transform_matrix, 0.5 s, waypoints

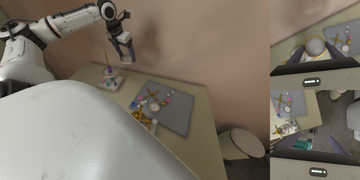R 325 -181 474, 0 0 -100, 0 -100 0, 128. L 473 466 268, 37 4 -93, 13 -99 0, 96. Base. Head 45 49. Camera 126 55 562, 47 46 -75, 70 -71 0
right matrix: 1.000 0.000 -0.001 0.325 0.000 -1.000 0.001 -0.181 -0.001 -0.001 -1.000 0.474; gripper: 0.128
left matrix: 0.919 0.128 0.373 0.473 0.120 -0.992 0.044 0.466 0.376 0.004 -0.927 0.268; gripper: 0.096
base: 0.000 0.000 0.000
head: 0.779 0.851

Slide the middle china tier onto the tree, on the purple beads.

right matrix: 1.000 0.000 0.000 0.325 0.000 -1.000 0.000 -0.181 0.000 0.000 -1.000 0.474
left matrix: 0.898 0.254 0.360 0.409 0.236 -0.967 0.095 0.595 0.372 -0.001 -0.928 0.311; gripper: 0.086
